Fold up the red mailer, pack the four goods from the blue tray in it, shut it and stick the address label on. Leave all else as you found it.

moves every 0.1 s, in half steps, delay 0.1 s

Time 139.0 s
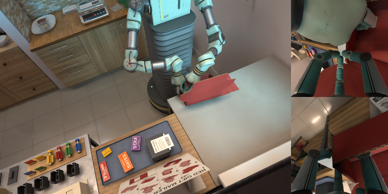C554 R520748426510596473574475438008t500488642i512509643m492499640e445685445 L525726411447582477557554562006t500516644i509497644m492497644e587693486

Lt500483491i479512484m521511484
Lt500477487i472515476m528515476
Lt500482489i475512478m525512478
Li477512479m524512479
Lt500486491i479511482m522511482
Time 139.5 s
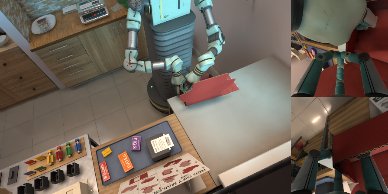C554 R520748426510596473574475438008t500488642i512510643m492500640e445685445 L525726411447582477557554562000t500511642i506500642m495501642e587693486

Rm502500500 Lt500492495i486507489m515507489
Ri496497499 Lt500498498i493503495m508503495
Lt500504501i501499500m500499500
Rt500503498m502500499 Lt500507503i505496503m495497503
hold
Lt500499500i498500499m502501499
Lt500486493i483509488m517509488
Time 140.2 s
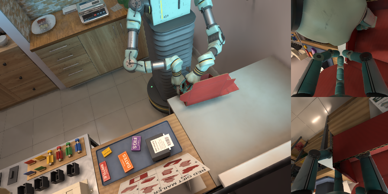C554 R520748426510596473574475438008t500488642i512510643m492500640e445685445 L525726411447582477557554562008t500517645i510497644m491498644e587693486

Ri497497498 Lt500477486i473515476m528514476
Rt500504498 Lt500481488i476513479m524512478
Lt500488493i483508487m518508486
Lt500495497i490504494m511505493
Ri497496498m503500499 Lt500501500i498500499m503500499
Lt500507503i505496504m495496504
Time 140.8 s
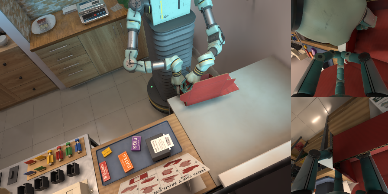C554 R520748426510596473574475438007t500489642i512510643m492500640e445685445 L525726411447582477557554562000t500512642i506501641m495501642e587693486

Rt500504497i497496497 Li505496503m496496503
hold
Lt500491496i489505493m511506493
Lt500480489i476512482m523513481
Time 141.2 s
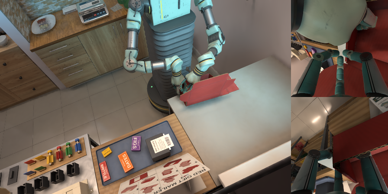C554 R520748426510596473574475438007t500489641i512510643m492500640e445685445 L525726411447582477557554562009t500518645i510497644m491498644e587693486

Rt500504498i496496498 Lt500477487i472515477m527515476
Lt500485491i478511483m522511482
Lt500491495i486506490m515507489
Lt500498498i493502496m508503495
R501496502 Lt500504501i501498501m500499501
Rt500505498 Lt500506502i504496503m496497503
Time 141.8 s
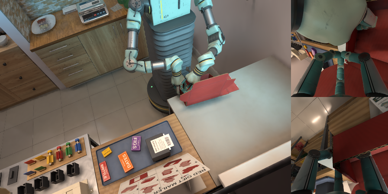C554 R520748426510596473574475438007t500489641i512510643m492500640e445685445 L525726411447582477557554562000t500512643i506501642m495501642e587693486

Lt500505502
Lt500496499i495502497m505502496
Rm501500499 Lt500484492i481510486m519510485
Ri495496498m500499500 Lt500477486i473515476m528514475
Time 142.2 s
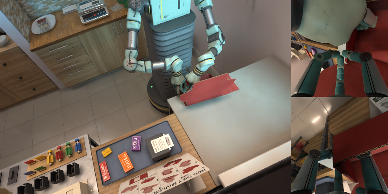C554 R520748426510596473574475438007t500489642i512510643m492500640e445685445 L525726411447582477557554562002t500514643i507499643m494500642e587693486

Lt500482489i476512480m524512480
Lt500489494i484508488m517508488
Lt500495497i491504494m510504494
Lt500502501i499499500m502500500
Lt500506503i505496503m496497503
Rt500504497
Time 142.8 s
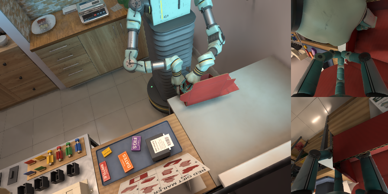C554 R520748426510596473574475438007t500489642i512510643m492500640e445685445 L525726411447582477557554562001t500513643i507500642m494501642e587693486

Lt500499499i498500498m502500498
Lt500487493i484509489m517508488
Lt500478486i473515477m527514476
Lt500481488
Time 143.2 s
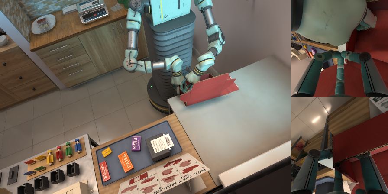C554 R520748426510596473574475438007t500489641i512510643m492500640e445685445 L525726411447582477557554562000t500512642i506501641m495501641e587693486

Ri495495497 Lt500488493i482508487m518509486
Rt500504498 Lt500494497i490504494m511504493
Lt500501500i498500499m503500499
Lt500506502i505496503m496496503
Lt500506502
Lt500504502
Lt500492496i489505493m511505493
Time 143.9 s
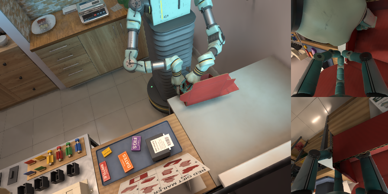C554 R520748426510596473574475438007t500489642i512509643m492499640e445685445 L525726411447582477557554562006t500517644i509499643m492499643e587693486

Lt500480490i477512483m523512482
Lt500477486i473514477m527514476
Lt500484491i479510483m522511482
Rt500505498 Lt500491495i486506490m515507489
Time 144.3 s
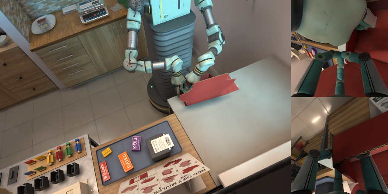C554 R520748426510596473574475438007t500489642i512509643m492499640e445685445 L525726411447582477557554562000t500511642i506501641m495501641e587693486

Lt500497499i493502497m507503496
Lt500504502i501498502m499499501
Lt500506503i505496503m496497503
Rt500505497i496496496 Lt500505502
Lt500498499i498501498m503501498
Lt500486492i483509488m517509487
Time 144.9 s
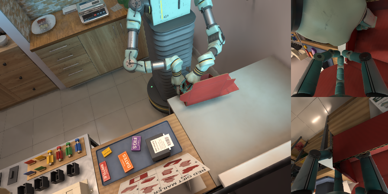C554 R520748426510596473574475438007t500489642i512509643m492500640e445685445 L525726411447582477557554562007t500517645i509498644m492499644e587693486

Rt500504497 Lt500477486i472514477m527514476
Li475512479
Lt500488493i482508487m518509486
Ri495495498 Lt500494497i490504493m511505493
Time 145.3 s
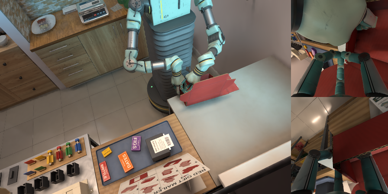C554 R520748426510596473574475438007t500489641i512510642m492500640e445685445 L525726411447582477557554562000t500511642i506501641m495501641e587693486

Lt500501500i497500499m503501499
Lt500506502i505496503m496497503
Lt500506502
Lt500504502
Lt500492497i489505494m511505493
Lt500481490i477512483m523512482
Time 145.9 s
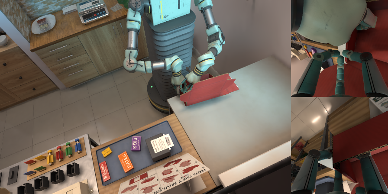C554 R520748426510596473574475438007t500489641i512509643m492500640e445685445 L525726411447582477557554562008t500518645i510498644m492499644e587693486

Lt500477486i473514477m526514476
Lt500484490i478510482m522511481
Lt500491495i486506490m515507489
Lt500497499i493502496m507503496
Lt500503501i501498501m499499501
Rt500505498 Lt500506502i505496503m496497503
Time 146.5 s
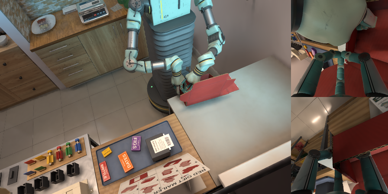C554 R520748426510596473574475438007t500489641i512509643m492500640e445685445 L525726411447582477557554562000t500512643i506501642m495501642e587693486

Lm496497502
Rt500503499i496496498m499501500 L502496504t500501501i501499501m499499501
R501482506t500502498i497497498 L517488510t500489495i486507491m513507491
R498462510501500502500t500503498m500500499 L540476522t500479488i474513479m525513479
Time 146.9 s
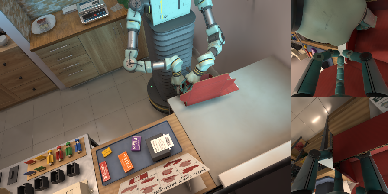C554 R520748426510596473574475438008t500489642i512509643m491500640e445685445 L525726411447582477557554562007t500516645i510498644m492499644e587693486

R499442507505502502500t500500498i499498498m499501500 L565464533t500479487i474513477m526513477
R500430500511506504500t500501499i498497498m500501500 L579458542t500485491i480510484m521510483
R503428488516508506500t500493501i505500500m492507503 L587454545t500492496i488506492m514506491e576492530
R506428478520510506500t500492503i506501501m490510505 L590452546t500498499i495502497m506502496
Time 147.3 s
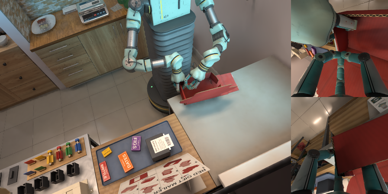C554 R520740426508597475574477436009t500489641i513509643m490501640e445681443 L534721416448582477557554562000t500511642i505501641m495502641e595693489

R507430471525512507500t500485504i511504502m484514506 L587454545t500505502i503497502m498498502
R510430467527512508500t500487504i510504503m486514505 L584456542t500506502i505496503m496497503
R520446465527510508500t500492503i509504502m488512503 L563464534m497497502
R537468464525506507500i506503502 Lt500495498i494503496m507503496
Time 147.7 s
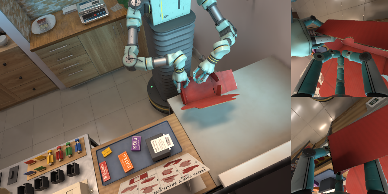C554 R521730422503599488570489430042t500473645i526514646m473515647e448672437 L547714422448582477557554562006t500516644i509498644m492500644e607691494

R542494471520502506500t500503499i495498499m506497498 Lt500484492i480510486m520510485
R536516478515500504500t500509497i485493496m517489495 Lt500477486i472515476m528514475
R522526486510500502500t500516494i476488490m525484490 L502496504t500482489i476512480m524512479
R511530495t500515494i478488490m521487490 Lt500489494i483508488m517508487
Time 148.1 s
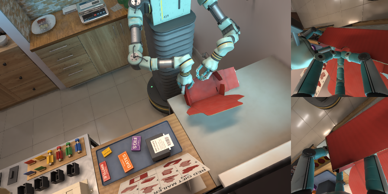C554 R527729417500600499569499428035t500475645i524514646m479512645e457668435 L551713424447582477557554562000t500511642i506501641m495502641e611689496

R502530499t500508497i486491493m511495495 Lt500495498i490503495m510504494
R501528502t500499500i495497498m499503501e509528511 Lt500502501i498499500m502500500
R499522503t500497501i497499499m496506503 Lt500506503i504496503m496497503
Rt500496501i498500500m494507504 Lt500505502
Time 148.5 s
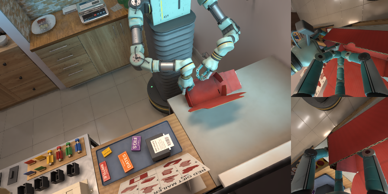C554 R528734417500600500569500428027t500478644i523512645m485505642e460671436 L551712424447582477557554562001t500513644i507500643m494501643e612689496

Rt500497501i499500500m495506503 Lt500502501i501498501m499499501
Rt500498501 Lt500489494i487507491m514507490
Rt500498501i499501501m497503501 Lt500479488i475513480m525513479
R499498503i500501501 Lt500479487i474514477m526513476
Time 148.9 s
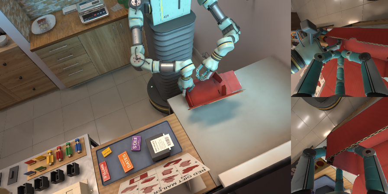C554 R528735417500600500569500428035t500474646i524513646m480511645e460673437 L551713424447582477557554562000t500512643i506500642m495501642e612689496

Rt500499500 Lt500485491i480510483m521510482
Rt500499500m498501501 Lt500492495i487506490m514506490
Ri500501500 Lt500498499i495502497m506502496
Lt500505502i503497502m498498502
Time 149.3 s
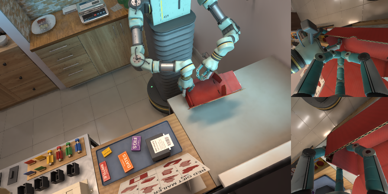C554 R528735417500600500569500428039t500472646i526514647m478513646e460673437 L551713424447582477557554562000t500511643i506501642m495502642e612689496

Lt500506502i504497502m496497502
Rt500501499i497499499m501500499 Li504497502
R498492501t500502500i496499499m502499499 Lt500497498i495502497m506502497
R498476501i495498499m503499499 Lt500485493i481509488m519509487
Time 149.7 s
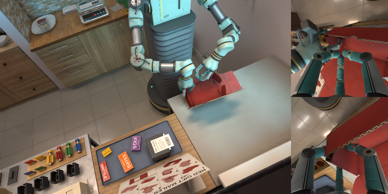C554 R528735417500600500569500428040t500472646i526514647m478513646e460673437 L551713424447582477557554562007t500517644i510498644m492499644e612689496

R498456501t500504499i494497498m504498499 Lt500476487i472515477m528514476
R499440503i494497498 Lt500481489i475512479m525512478
R499438503t500502499i496498498m501499499 Lt500488494i482508487m518509486
R502452504i498499499 Lt500495497i490504493m511505493
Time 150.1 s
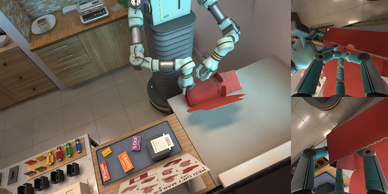C554 R527729417500600500569500428035t500475645i524514646m479511645e459670435 L551713424447582477557554562000t500511642i505501641m495501642e612689496

Rt500498501i499500500m500502500 Lt500501500i497500499m503501498
Rt500499501m500501501 Lt500507502i504497502m496497502
Li504497502
Ri499499500m500501501
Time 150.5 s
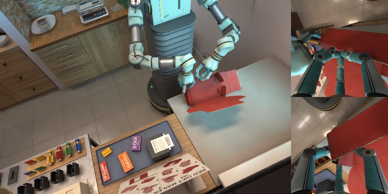C554 R528725417500600500569500428037t500474646i524515646m478511646e459666434 L551713424447582477557554562004t500515644i508499643m493500643e612689496

Lt500491496i488506493m512506493
R499496503i499499500 Lt500480489i476512481m524513481
Lt500478487i473514477m527514477
Rt500499500i499499500m500501500 Lt500485492i480510484m521510483
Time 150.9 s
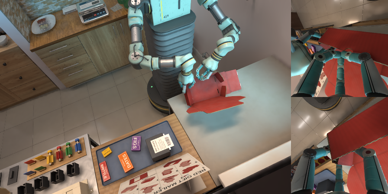C554 R528725417500600500569500428038t500474647i525515647m478512647e459666434 L551713424447582477557554562000t500511642i506501641m495502642e612689496

Lt500492496i487506491m514506490
Lt500498499i494501497m506502496
Lt500505502i502497502m498498502
Lt500506502i504496502m496497502
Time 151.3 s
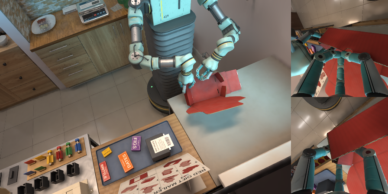C554 R528725417500600500569500428039t500473647i525515647m477512647e459666434 L551713424447582477557554562000t500512643i506501642m494501642e612689496

Li504497502
Lt500496498i494503496m507503496
Lt500484492i480510486m520510486
Lt500477487i472515477m528514476
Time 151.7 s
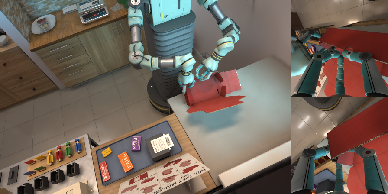C554 R528725417500600500569500428040t500472647i525516647m477512647e459666434 L551713424447582477557554562002t500514643i507500642m494500642e612689496

Lt500481489i475512479m525512478
Lt500485490i478510482m523511481
Lt500491494i485507489m516508488
Lt500497498i492503496m508504495
Lt500503501i500499501m501499500
Lt500506503i505496503m496497503
Lt500505502
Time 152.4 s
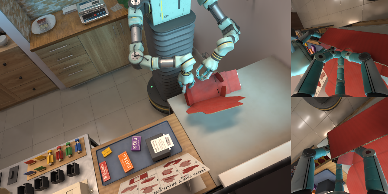C554 R528725417500600500569500428040t500472647i525516647m477512647e459666434 L551713424447582477557554562002t500514643i507501643m494501643e612689496

Lt500499500i499500499m502500499
Lt500487493i484508489m516508488
Lt500478487i473514478m527514477
Lt500481488i475513478m525513478
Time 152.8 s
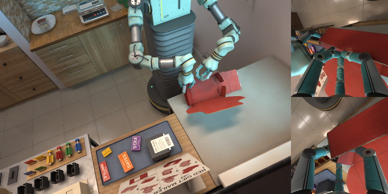C554 R528725417500600500569500428040t500472647i525516647m477512647e459666434 L551713424447582477557554562000t500512643i506501642m495501642e612689496

Lt500487492i481509485m519509484
Lt500493496i489504492m512505492
Lt500499500i496500498m504501498
Lt500506503i504496503m496497503
Li504496503
hold
Lt500493496i491505494m510504494
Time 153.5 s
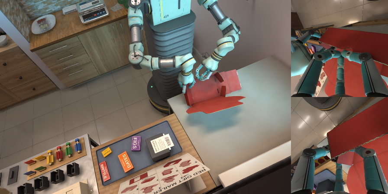C554 R528725417500600500569500428040t500472647i525516647m477512647e459666434 L551713424447582477557554562005t500516645i509499644m492500644e612689496

Lt500482490i478512483m522511483
Lt500478486i473515476m527514476
Lt500484490i478511481m522511480
Lt500490494i485507489m515507488
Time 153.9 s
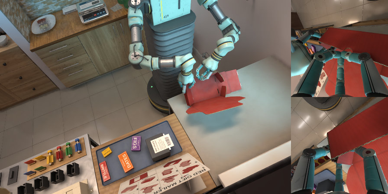C554 R528725417500600500569500428040t500472647i525516647m477512647e459666434 L551713424447582477557554562000t500511642i506501641m495502642e612689496

Lt500497498i492503495m508503495
Lt500503501i500498500m500499500
Lt500506503i505496503m496497503
Lt500505502
Lt500497499i495502497m505502497
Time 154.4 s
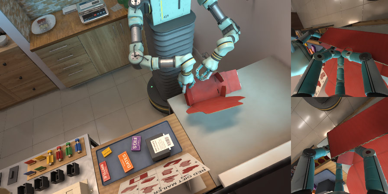C554 R528725417500600500569500428040t500472647i525516647m477512647e459666434 L551713424447582477557554562005t500516644i509499643m493500643e612689496

Lt500484492i481510486m519510485
Lt500477486i472514476m527514475
Lt500482489i477512480m524512479
Lt500489493i484508488m517508487
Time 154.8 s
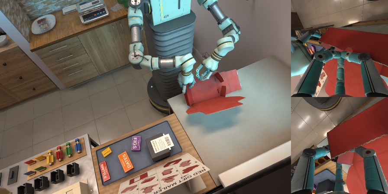C554 R528725417500600500569500428040t500472647i525516647m477512647e459666434 L551713424447582477557554562000t500511642i505501641m495502641e612689496

Lt500495498i491503495m509504494
Lt500502501i499499500m502500500
Lt500506502i505496503m496497503
hold
Lt500503501i502498502m498498501
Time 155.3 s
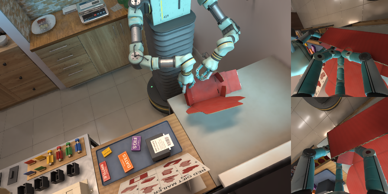C554 R528725417500600500569500428040t500472647i525516647m477512647e459666434 L551713424447582477557554562004t500515644i508499643m493500643e612689496

Lt500490495i487507492m513506491
Lt500480489i475513480m525513480
Lt500478487i474514477m526513477
Lt500485492i480509484m520510484
